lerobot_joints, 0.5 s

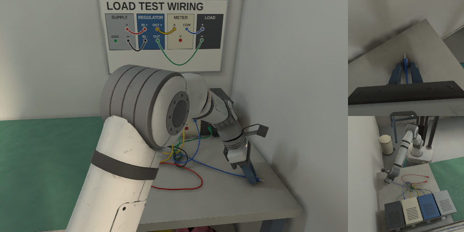R joints 11 31 90 -35 59 98, 623 -223 15, 0 -50 -87, -100 1 -1, 21. Torso joints 268. Base. Camera 54 -167 480, 84 30 -45, 34 -94 1
{"j1.pos": 11.2, "j2.pos": 30.6, "j3.pos": 89.9, "j4.pos": -35.2, "j5.pos": 58.6, "j6.pos": 98.1, "grip.pos": 19, "t1.pos": 268.2, "forward.pos": 0.0, "left.pos": 0.0, "turn_left.pos": 0.0}

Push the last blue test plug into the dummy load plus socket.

{"j1.pos": 11.2, "j2.pos": 30.9, "j3.pos": 90.0, "j4.pos": -35.3, "j5.pos": 58.3, "j6.pos": 97.9, "grip.pos": 0, "t1.pos": 267.7, "forward.pos": -0.1, "left.pos": 0.0, "turn_left.pos": 0.0}
